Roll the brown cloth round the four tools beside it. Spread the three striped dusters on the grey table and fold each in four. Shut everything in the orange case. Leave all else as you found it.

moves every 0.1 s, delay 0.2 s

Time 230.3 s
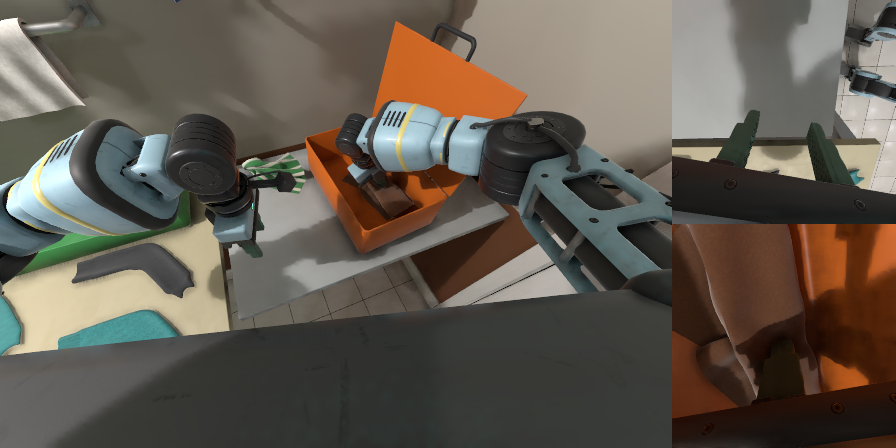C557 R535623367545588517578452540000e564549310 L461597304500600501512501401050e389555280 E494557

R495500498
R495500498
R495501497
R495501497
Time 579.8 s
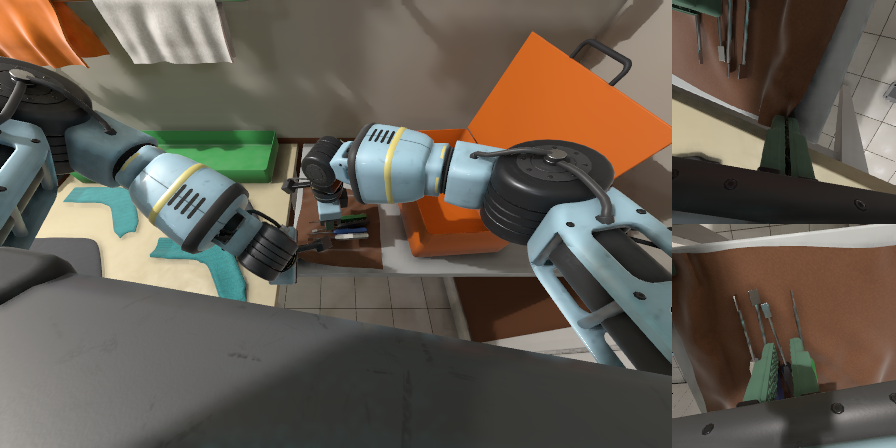C557 R496624332500600500487500599015e559547294 L473627308499594535502535406002e412535311 E509557

R500503500
R500503500
R500503500
R500503500
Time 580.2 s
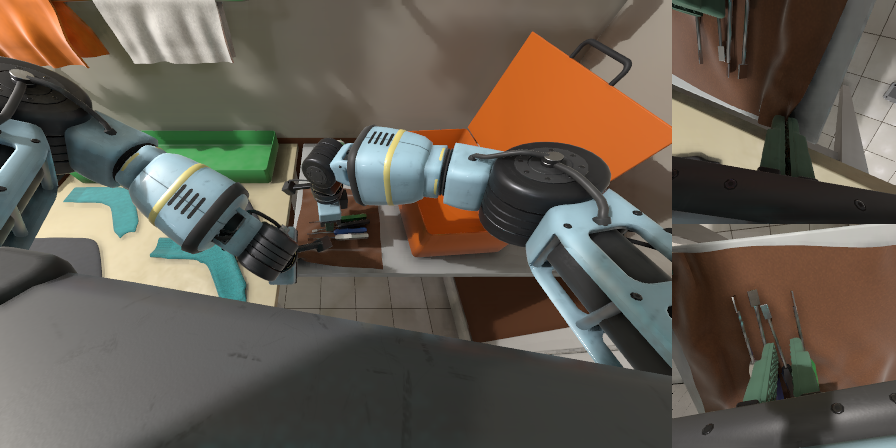C557 R496626331500600500487500599015e559548294 L473627308499594535502535406002e412535311 E509557

R500503500
R500503500
R500500500
hold
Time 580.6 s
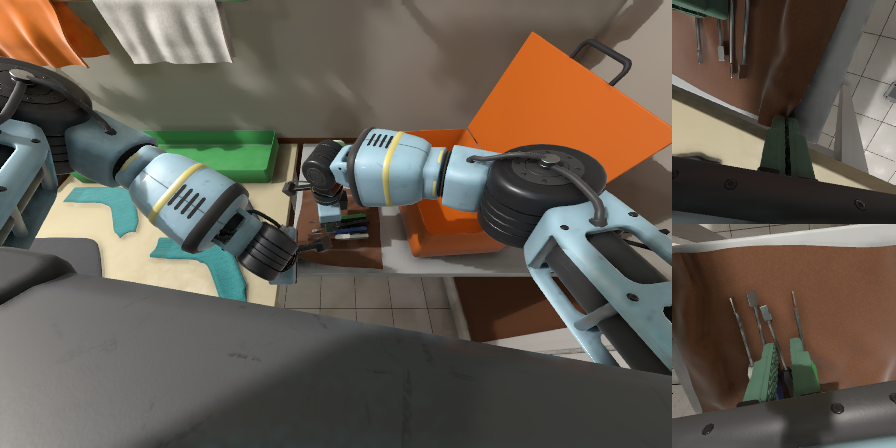C557 R496626332500600500487500599015e559549294 L473627308499594535502535406002e412535312 E509557

hold
hold
hold
hold
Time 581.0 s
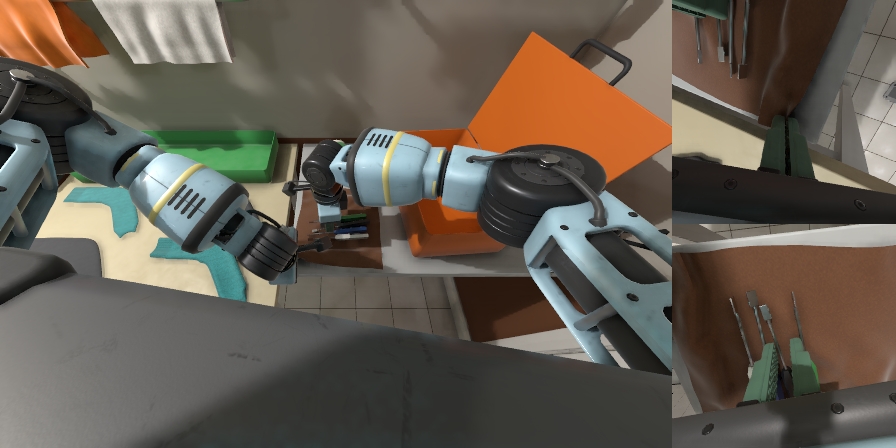C557 R496626332500600500487500599015e559549294 L473627308499594535502535406002e412535311 E509557

hold
R499500499500499500500
R498500499500498500500
R498501499500498500500
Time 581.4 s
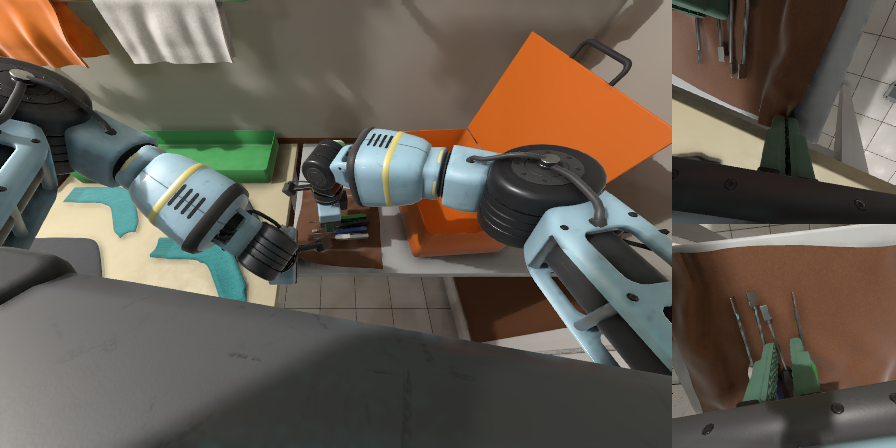C557 R496626331500600500487500599015e559549294 L473627308499594535502535406002e412535311 E509557

R499502500
R499503500
R500500500
hold
